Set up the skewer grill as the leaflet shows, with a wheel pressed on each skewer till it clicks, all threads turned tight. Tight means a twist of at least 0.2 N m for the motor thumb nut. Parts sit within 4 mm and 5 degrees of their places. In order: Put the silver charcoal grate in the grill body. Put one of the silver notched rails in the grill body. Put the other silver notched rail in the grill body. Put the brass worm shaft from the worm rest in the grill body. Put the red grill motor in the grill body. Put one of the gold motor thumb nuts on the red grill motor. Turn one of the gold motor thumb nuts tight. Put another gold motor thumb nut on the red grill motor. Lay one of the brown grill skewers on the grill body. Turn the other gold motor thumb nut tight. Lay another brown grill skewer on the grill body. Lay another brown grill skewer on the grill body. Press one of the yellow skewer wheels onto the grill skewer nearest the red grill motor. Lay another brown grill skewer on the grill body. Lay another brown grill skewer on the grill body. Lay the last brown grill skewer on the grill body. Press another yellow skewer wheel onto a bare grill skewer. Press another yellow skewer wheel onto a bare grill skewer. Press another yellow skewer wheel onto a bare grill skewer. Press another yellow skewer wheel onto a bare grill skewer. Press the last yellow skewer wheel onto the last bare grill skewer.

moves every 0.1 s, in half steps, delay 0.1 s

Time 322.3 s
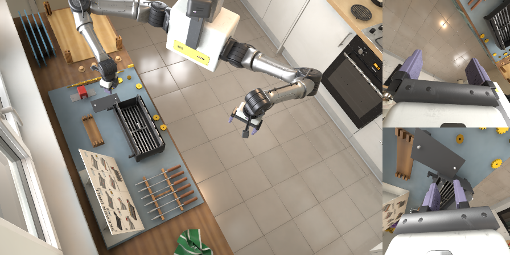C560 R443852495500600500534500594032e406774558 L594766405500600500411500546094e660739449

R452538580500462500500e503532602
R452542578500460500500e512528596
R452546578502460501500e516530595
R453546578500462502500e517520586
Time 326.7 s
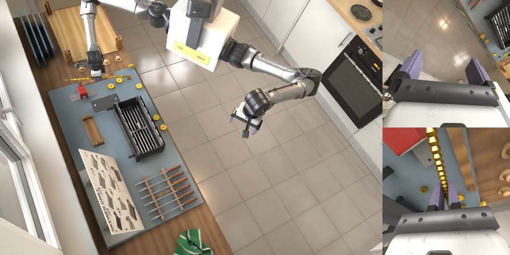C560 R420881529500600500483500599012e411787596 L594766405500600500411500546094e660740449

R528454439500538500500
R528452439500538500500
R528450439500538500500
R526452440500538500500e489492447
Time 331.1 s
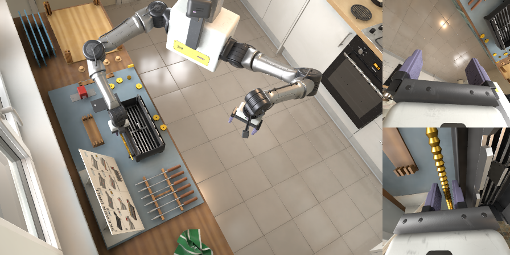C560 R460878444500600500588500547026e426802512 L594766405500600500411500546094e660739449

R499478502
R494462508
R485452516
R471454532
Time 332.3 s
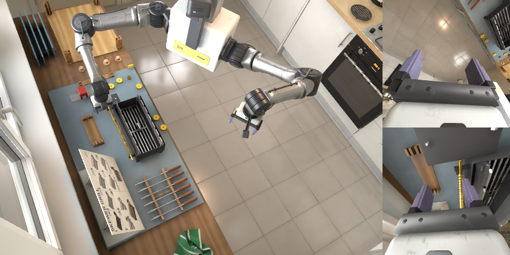C560 R435866473500600500588500547064e409793543 L594766405500600500411500546094e660739449

R427520580
R429528580
R429532580500502500500
R429534580
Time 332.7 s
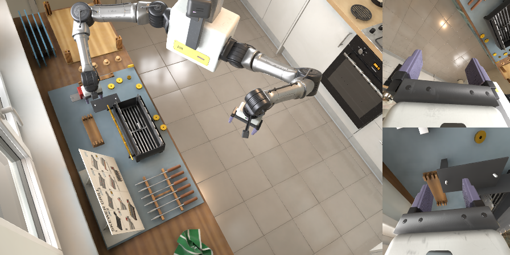C560 R420871489500600500588500547064e407791561 L594766405500600500411500546094e660739449

R431534577
R434534574
R437534569
R449532558
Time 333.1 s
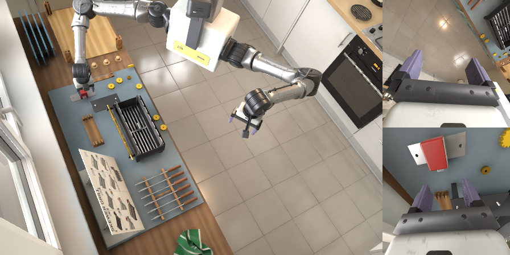C560 R406878505500600500589500546064e407792575 L594766405500600500411500546094e660739449

R463526542
R479518522
R490512509
hold
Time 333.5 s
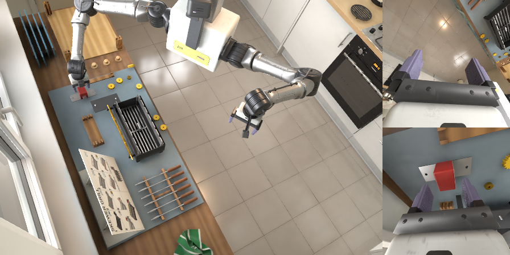C560 R399883513500600500589500546064e408792581 L594766405500600500411500546094e660739449

R502502500
hold
R500500500
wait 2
R500508500
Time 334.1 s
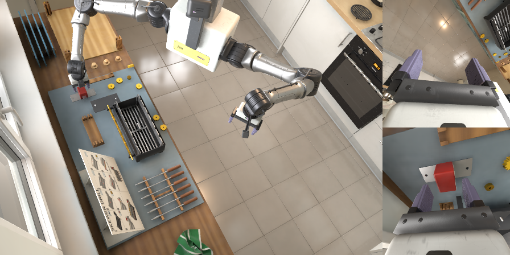C560 R399883513500600500589500546064e408792581 L594766405500600500411500546094e660739449

R500518500
R500530500e498504482
R500540500
R500542500
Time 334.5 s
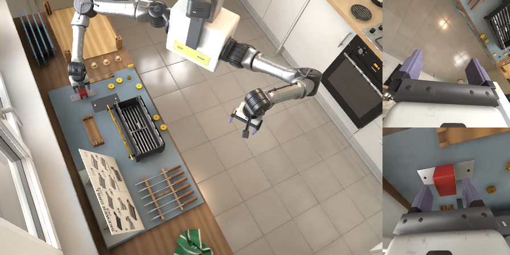C560 R399888513500600500589500546064e407793579 L594766405500600500411500546094e660740449

R500540502500500500460
R500528500500500500460
R500516500500500500460
hold
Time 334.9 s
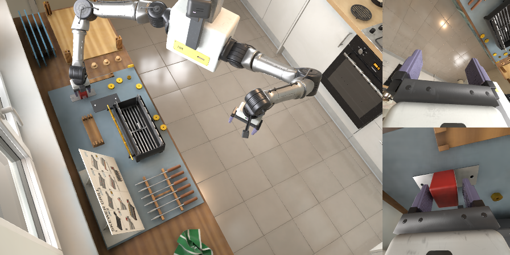C560 R399895513500600500589500546061e407796575 L594766405500600500411500546094e660740449

R498502500500500500460
R498500500500500500460
R500500500500500500490
R500500500500500500490
R500500500500500500490
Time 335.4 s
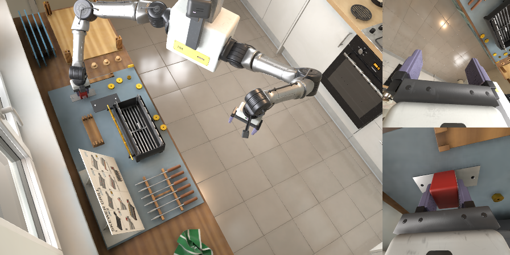C560 R398895513500600500589500546044e407796575 L594766405500600500411500546094e660740449

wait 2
R500490500
R502480500
R505460497
R511446493
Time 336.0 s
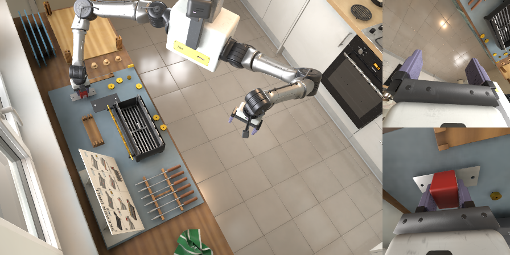C560 R399893513500600500589500546044e407796576 L594766405500600500411500546094e660740449

R528436487
R545434483
R566440475
R579448468
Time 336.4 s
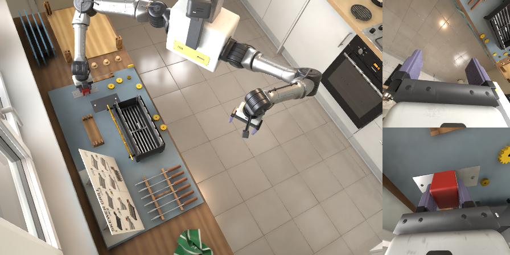C560 R406880510500600500589500546044e407792580 L594766405500600500411500546094e660740449

R584452465
R584454465
R575460471e496492468
R562468476
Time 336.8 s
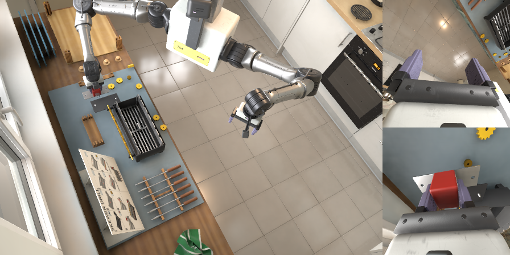C560 R423870503500600500589500546044e407790577 L594766405500600500411500546094e660740449

R541478484
R526486489
R511494495
hold
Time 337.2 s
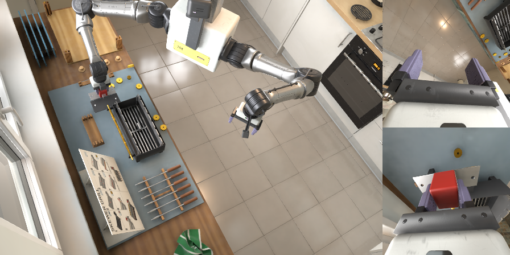C560 R431867500500600500589500546044e406789572 L594766405500600500411500546094e660740449

hold
hold
R500498500
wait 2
R504500491
R510500481
R517502469
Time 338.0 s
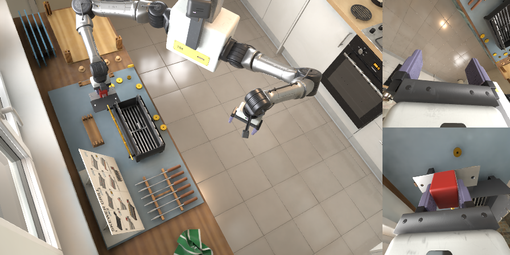C560 R431867500500600500589500546044e406790571 L594766405500600500411500546094e660740449

R520506464
R518512467
R514514474
R508518484
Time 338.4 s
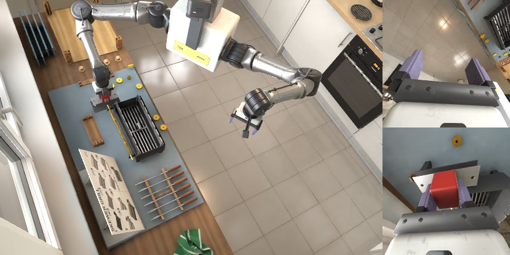C560 R435868493500600500589500546044e406792563 L594766405500600500411500546094e660740449

R502520493
R500522500
R500520500500498500514
R500514500
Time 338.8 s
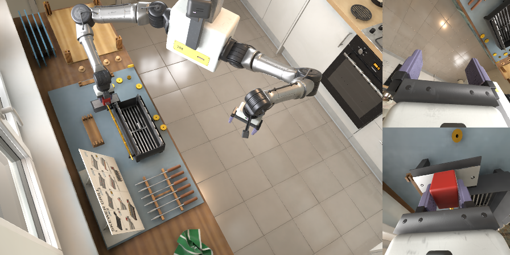C560 R436873491500600500589500546044e407794560 L594766405500600500411500546094e660740449

R500508500
hold
hold
hold
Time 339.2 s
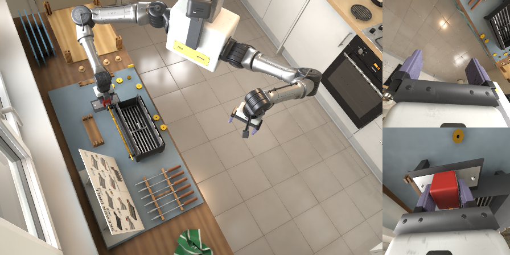C560 R436875491500600500588500547053e407795560 L594766405500600500411500546094e660740449

hold
hold
hold
hold
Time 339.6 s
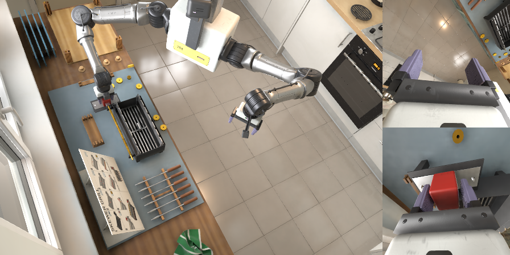C560 R436875491500600500588500547058e407795560 L594766405500600500411500546094e660740449

hold
hold
R500492500
R500482500
R500464500
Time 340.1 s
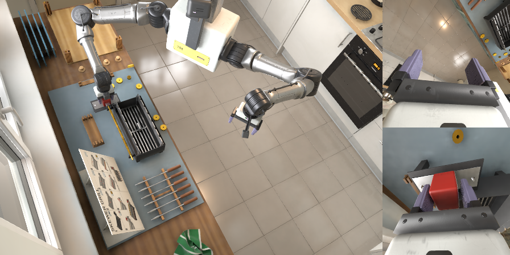C560 R436874491500600500588500547058e407795560 L594766405500600500411500546094e660740449

R500450500
R500442498e496472509
R500446500
R500458500
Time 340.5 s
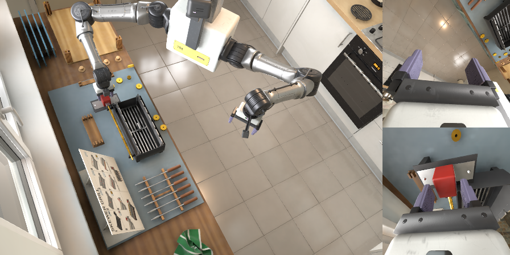C560 R436865491500600500588500547058e406791562 L594766405500600500411500546094e660740449

R500474502
R500488500
hold
hold
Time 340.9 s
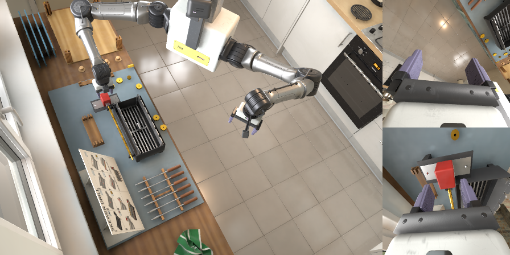C560 R436859491500600500588500547058e406788563 L594766405500600500411500546094e660740449

R500500500 B500500499
B500501493
B502503481
B504506467
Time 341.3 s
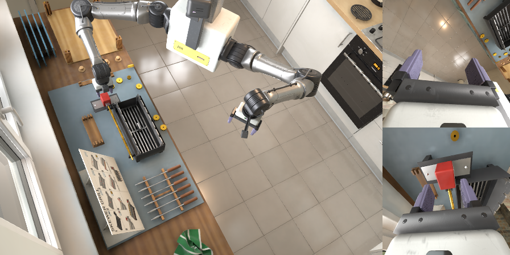C560 R436859493500600500589500546058e406788564 L592766405500600500412500547094e660740448

B506509453
B507511442
B507513433
B507514426
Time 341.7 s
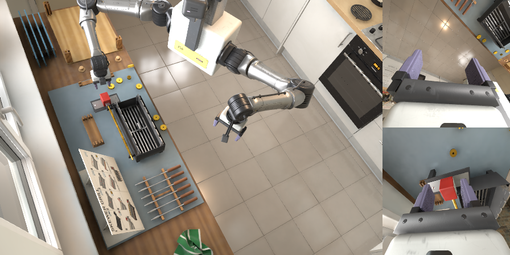C560 R430859509500600500595500530058e414788585 L571766396500600500421500561094e644740427

B507515423
B507516421
B506516422
B504516426
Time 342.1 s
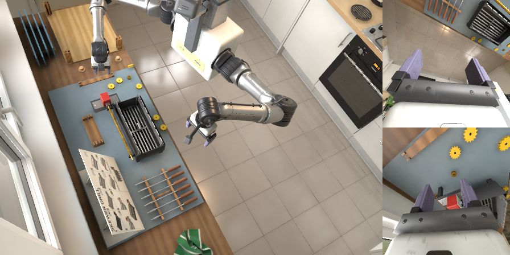C560 R429859532500600500600500508058e430788610 L541766391500600500436500577094e619739405

B502514433
B502512442
B502510453
B501507466
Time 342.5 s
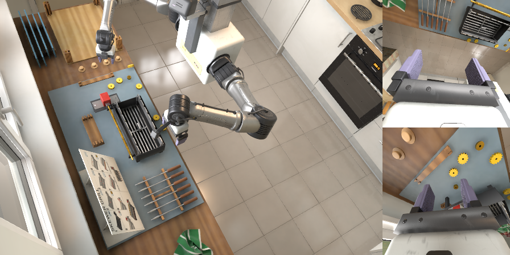C560 R433859549500600500600500493058e444788624 L520766392500600500449500586094e602739395

B500504480
hold
hold
hold
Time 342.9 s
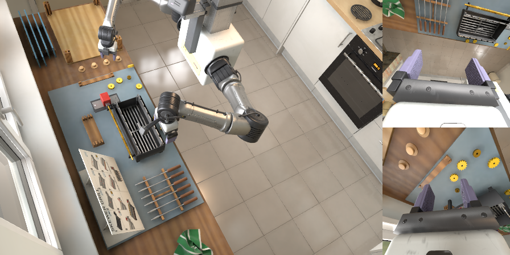C560 R434859554500600500599500488058e451788630 L514766393500600500454500589094e593740391

hold
hold
R506506500500496500500
R514516499500492500486
R529532499500484500500
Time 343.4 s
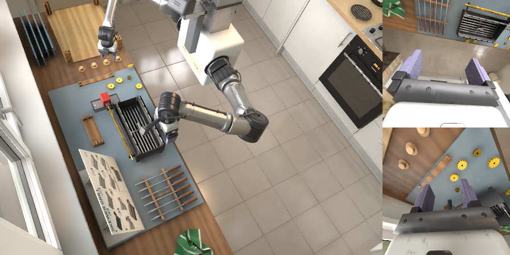C560 R434859554500600500599500489058e451788630 L514766393500600500453500589094e593740391

R540544496500476500500
R553558497500468500500
R561566495500464500500
R565572496500462500500
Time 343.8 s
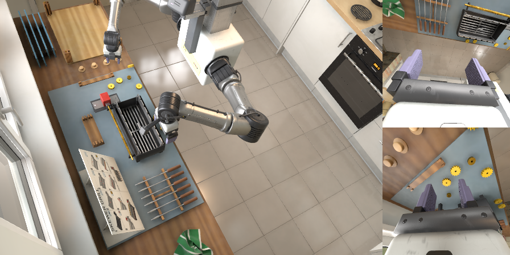C560 R442868553500600500600500505045e451792629 L514766393500600500453500589094e593740391

R565572496500460500500
R561570497500462500500e492530477
R557566496500466500500
R547558497500472500500
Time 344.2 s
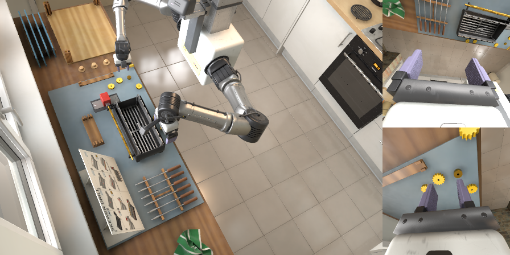C560 R455882553500600500595500532044e450799625 L514766393500600500453500589094e593740391

R534546498500480498500
R519530501500488500500
R508516500500494500500
R502506500
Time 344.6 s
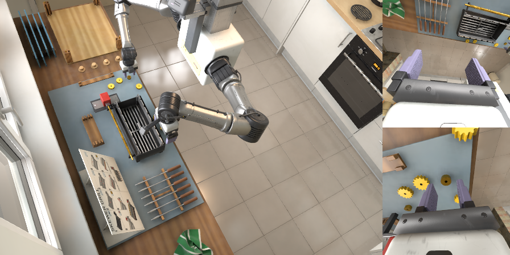C560 R463892552500600500589500546044e449805621 L514766393500600500453500589094e593739391

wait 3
R500500500
hold
hold
R500506500
R498514500
